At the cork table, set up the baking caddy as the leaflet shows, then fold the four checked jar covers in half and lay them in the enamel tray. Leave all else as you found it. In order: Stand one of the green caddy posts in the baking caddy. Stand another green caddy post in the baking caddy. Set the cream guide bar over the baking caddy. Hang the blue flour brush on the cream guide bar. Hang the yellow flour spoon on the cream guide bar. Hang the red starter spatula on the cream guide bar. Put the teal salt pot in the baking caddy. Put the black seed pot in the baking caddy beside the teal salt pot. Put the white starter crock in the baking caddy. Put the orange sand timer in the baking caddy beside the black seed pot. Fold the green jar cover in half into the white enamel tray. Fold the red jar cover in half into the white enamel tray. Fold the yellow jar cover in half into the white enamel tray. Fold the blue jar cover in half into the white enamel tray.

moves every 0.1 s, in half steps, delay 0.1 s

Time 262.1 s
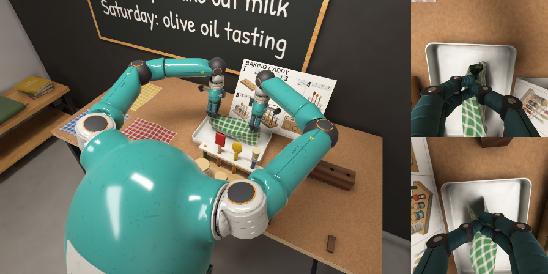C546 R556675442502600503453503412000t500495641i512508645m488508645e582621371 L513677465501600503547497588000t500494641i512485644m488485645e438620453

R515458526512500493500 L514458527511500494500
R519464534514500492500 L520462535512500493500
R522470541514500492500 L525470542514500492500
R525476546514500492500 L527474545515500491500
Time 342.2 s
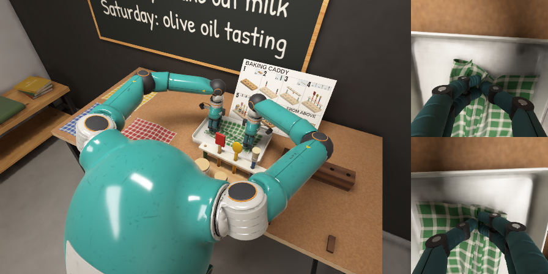C546 R551700436499600500455499411000t500487647i512505647m488505647e583634369 L513702461500600499545501589000t500510645i512495646m488497646e439632453

Rt500525487i500484491m500482491
Rt500531482i500479488m500477487
L496510501
hold
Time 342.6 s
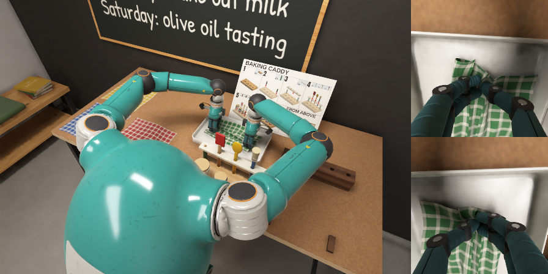C546 R551701436499600500455499411000t500492645i512502645m488502646e583634369 L513702461500600499545501589000t500510645i512495646m488497646e439632453

R502510499497500500500
hold
hold
R503510498
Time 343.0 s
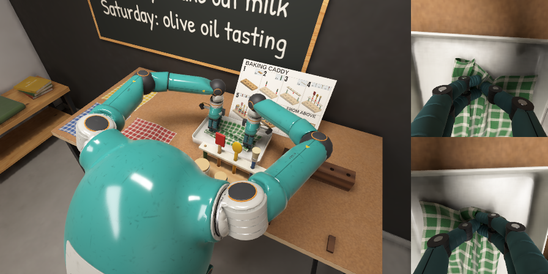C546 R551701436499600499455499411000t500492645i512502645m488502646e582634370 L513702461500600499545501589000t500510645i512495646m488497646e439632453

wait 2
R503506498 L496506501
R503500498 L496500501
R504494499 L498494501
R504488499t500526484 L498486501
R503484500 L498482501
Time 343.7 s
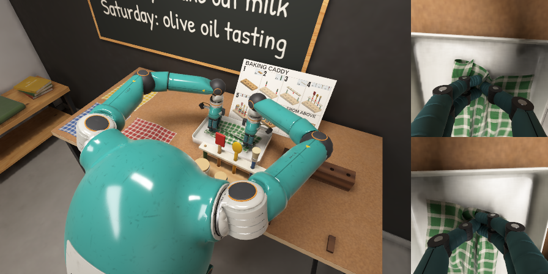C546 R551700436499600499455499411000t500493644i512502645m488502646e582634370 L513701461500600499545501589000t500510645i512496646m488497646e439631453

R503480500 L497480502
R504476502 L498476501
R504472502500502500500 L498472501
R504470502 L498470501
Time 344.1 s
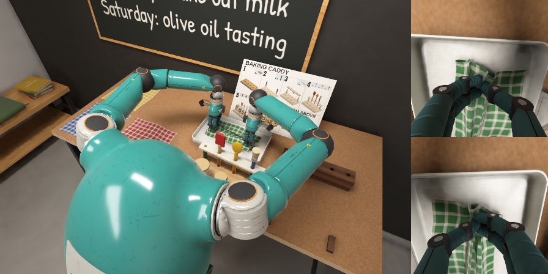C546 R551695437499600499455499411000t500493644i512501645m488502646e583631370 L513696461500600499545501589000t500510645i512496646m488497646e439629453

R505470504502502499500 L498470501502502499500
R505470504 L497468500
R504472502 L497470500
R504474502 L498474501
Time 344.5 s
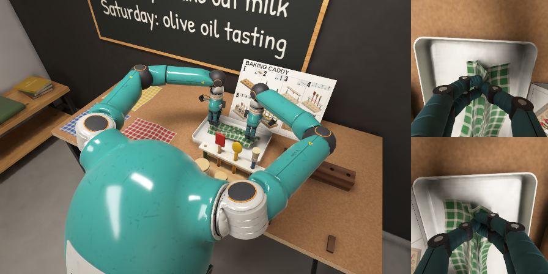C546 R552688437500600500454500411000t500493644i512502645m488502646e583628370 L513689461500600500546500589000t500510645i512496646m488497646e438625453

R504480502499502498500e498482501 L498482501501502502500
R503490500 L498490501
hold
R502502499500500500500 L498500501
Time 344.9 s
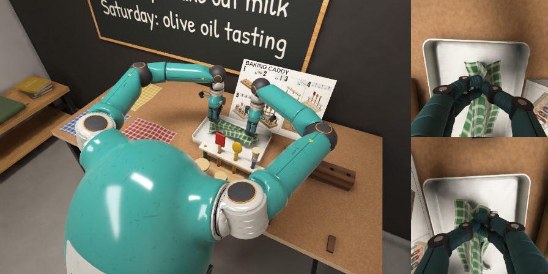C546 R552684438500600500453500411000t500493644i512501645m488502646e582626370 L512686461500600500547500588000t500510645i512496646m488497646e438624453

hold
hold
hold
hold
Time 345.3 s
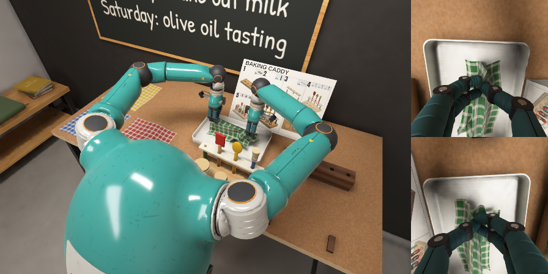C546 R552684438500600500454500411000t500493644i512501645m488502646e583626370 L512686461500600500547500588000t500510645i512496646m488497646e438624453

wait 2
R503500500
hold
R502498499 L498498501
R502494499 L498494501
R503484500502500499500 L498482501502498499500
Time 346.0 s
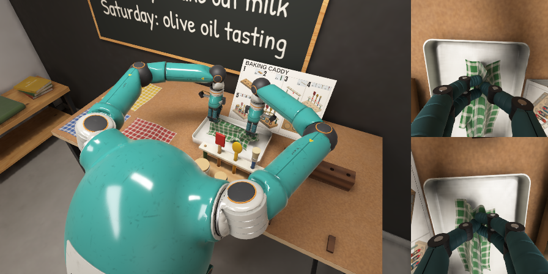C546 R552684438500600500454500411000t500493644i512501645m488502646e583626370 L512686461500600500547500588000t500510645i512496646m488497646e438624453

R502470503503500498500 L500470500503498498500
R502460503503500498500 L501460502503500498500
R502456503503500498500 L501456502504500499500
R501454504503500498500 L501454502504500499500
